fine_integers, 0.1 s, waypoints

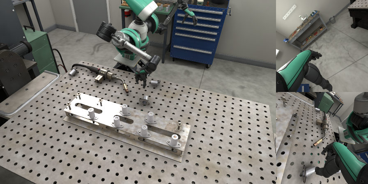R 265 -450 136, 5 -8 -100, -88 47 -8, 33, tips 16 14 124, 15 80 126, 6 44 74, -9 41 66, -21 39 59. L 368 468 230, 0 0 -100, -100 0 0, 96, tips 15 12 123, 21 -106 124, 4 -106 125, -13 -107 122, -28 -104 102. Base. Camera 644 -1380 916, -30 70 -64, 92 39 0
26482,-44958,13575,16065,-26943,1484,3254,1553,1419,12421,1482,7957,12553,588,4389,7409,-950,4059,6612,-2145,3888,5946,36770,46805,23003,-22207,22215,-52,9600,1502,1201,12308,2111,-10568,12423,396,-10622,12529,-1255,-10690,12155,-2814,-10441,10220,0,0,0

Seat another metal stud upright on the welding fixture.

27268,-44703,13693,18621,-24498,2233,3225,1561,1368,12436,1478,7928,12551,586,4388,7373,-952,4069,6548,-2109,3884,5861,36825,46817,23001,-22223,22227,-2,9600,1502,1201,12308,2111,-10568,12423,396,-10622,12529,-1255,-10690,12154,-2814,-10441,10220,-11,-32,2
